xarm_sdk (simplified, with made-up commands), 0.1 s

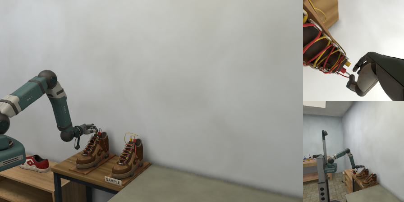R 708 84 213, 89 -45 -8, 45 89 5, 4, tips 17 33 107, 18 61 107, 7 43 74. Camera -510 -1370 876, 74 62 -25, 64 -77 0
arm.set_servo_cartesian([708.1, 84.4, 212.8, 149.1, 84.3, 122.3])
arm.set_gripper_position(35)
arm.move_thumb(17.3, 33.3, 106.6)
arm.move_index(18.0, 61.2, 107.3)
arm.move_middle(6.6, 43.3, 74.4)

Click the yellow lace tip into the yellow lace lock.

arm.set_servo_cartesian([688.6, 93.0, 227.7, 149.2, 84.3, 123.3])
arm.set_gripper_position(38)
arm.move_thumb(17.3, 33.1, 106.7)
arm.move_index(18.7, 61.0, 107.6)
arm.move_middle(6.6, 43.4, 74.6)
